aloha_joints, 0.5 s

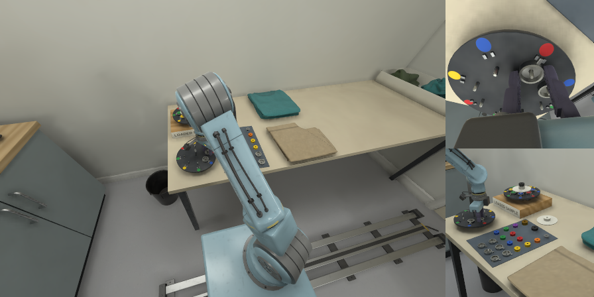R joints -33 38 -25 105 10 48 33, 546 135 52, 0 0 -100, -76 -65 0, 30. Torso joints 453. Camera 17 167 639, 65 -15 -74, -23 -97 0
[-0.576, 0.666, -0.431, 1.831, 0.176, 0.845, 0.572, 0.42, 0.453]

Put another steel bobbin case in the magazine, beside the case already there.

[-0.576, 0.666, -0.431, 1.831, 0.176, 0.845, 0.572, 0.62, 0.453]
